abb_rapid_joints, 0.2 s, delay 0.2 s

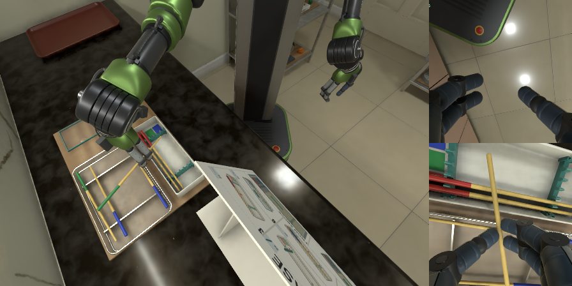R joints 15 19 70 -33 -98 -75, 542 -393 285, 6 9 -99, 53 84 11, 2, tips 0 -10 145, 12 8 147, -12 9 147. L joints -12 -29 85 -34 -82 -46, 174 264 109, 0 1 -100, -34 94 1, 40, tips 0 29 146, 12 -28 147, -12 -28 147. Torso joints 807. Base. Camera 780 -157 773, -50 -7 -86, -3 100 -6
T_ROB_R: MoveAbsJ [15.2,19.2,70.0,-32.7,-98.2,-75.1], vmax, fine, tool0;
T_ROB_R: g_MoveTo 1.7;
T_ROB_R: Set_thumb [0.0,-10.1,145.4];
T_ROB_R: Set_index [11.5,8.3,146.9];
T_ROB_R: Set_middle [-11.5,9.2,146.8];
T_ROB_L: MoveAbsJ [-11.9,-28.6,85.1,-33.8,-82.0,-45.5], vmax, fine, tool0;
T_ROB_L: g_MoveTo 40.0;
T_ROB_L: Set_thumb [0.0,29.1,145.6];
T_ROB_L: Set_index [11.5,-27.9,146.8];
T_ROB_L: Set_middle [-11.5,-27.9,146.8];
Set_torso [807.4];
Set_base [0.0,0.0,0.0];

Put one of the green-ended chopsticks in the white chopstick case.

T_ROB_R: MoveAbsJ [15.3,14.8,77.3,-13.3,-112.4,-28.0], vmax, fine, tool0;
T_ROB_R: g_MoveTo 0.0;
T_ROB_R: Set_thumb [0.0,-3.8,142.9];
T_ROB_R: Set_index [11.5,3.5,144.7];
T_ROB_R: Set_middle [-11.5,4.1,145.1];
T_ROB_L: MoveAbsJ [-11.9,-28.6,85.2,-33.8,-82.0,-45.5], vmax, fine, tool0;
T_ROB_L: g_MoveTo 39.9;
T_ROB_L: Set_thumb [0.0,29.0,145.0];
T_ROB_L: Set_index [11.5,-27.5,146.6];
T_ROB_L: Set_middle [-11.5,-27.5,146.6];
